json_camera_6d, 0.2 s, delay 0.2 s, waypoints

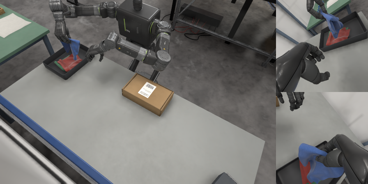R -469 -349 1258, 15 49 86, -6 87 -49, 0, tips 20 41 125, 20 56 127, 8 49 127, -12 44 120, -28 49 109. L -272 -215 1190, -15 57 81, 96 28 -1, 40, tips 15 -19 124, 20 -74 126, 4 -74 125, -12 -75 122, -27 -77 109. Base. Camera 1883, 3 -59 -80
{"right": {"position": [-0.469, -0.349, 1.258], "rotation": [0.987, -0.023, -0.161, -0.059, 0.870, -0.489], "gripper": 0.000, "thumb": [0.020, 0.041, 0.125], "index": [0.020, 0.056, 0.127], "middle": [0.008, 0.049, 0.127], "ring": [-0.012, 0.044, 0.120], "little": [-0.028, 0.049, 0.109]}, "left": {"position": [-0.272, -0.215, 1.190], "rotation": [0.234, -0.776, 0.586, 0.960, 0.281, -0.013], "gripper": 0.040, "thumb": [0.015, -0.019, 0.124], "index": [0.020, -0.074, 0.126], "middle": [0.004, -0.074, 0.125], "ring": [-0.012, -0.075, 0.122], "little": [-0.027, -0.077, 0.109]}, "base": [0.000, 0.000, 0.000]}

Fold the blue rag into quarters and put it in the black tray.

{"right": {"position": [-0.468, -0.360, 1.276], "rotation": [0.990, -0.097, -0.106, 0.036, 0.879, -0.476], "gripper": 0.000, "thumb": [0.019, 0.076, 0.108], "index": [0.019, 0.033, 0.117], "middle": [0.005, 0.038, 0.120], "ring": [-0.012, 0.043, 0.120], "little": [-0.028, 0.049, 0.109]}, "left": {"position": [-0.282, -0.216, 1.202], "rotation": [0.203, -0.782, 0.589, 0.964, 0.264, 0.019], "gripper": 0.040, "thumb": [0.015, -0.019, 0.124], "index": [0.020, -0.074, 0.126], "middle": [0.004, -0.074, 0.125], "ring": [-0.012, -0.075, 0.122], "little": [-0.027, -0.077, 0.109]}, "base": [0.000, 0.000, 0.000]}
